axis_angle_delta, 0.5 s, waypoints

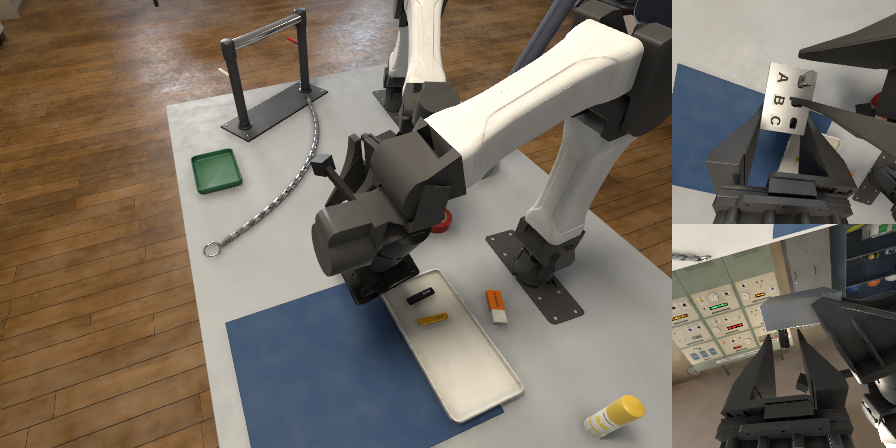R 389 179 146, 97 21 -12, -20 98 4, 34. L 389 223 116, 9 -37 -92, -98 -22 -1, 50. Camera 514 571 568, -20 -64 -74, -95 31 -1

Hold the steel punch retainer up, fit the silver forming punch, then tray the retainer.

right position: -1.8 -0.3 0.7; rotation: 0.73 -0.68 0.05 0.3
left gripper: 4.0
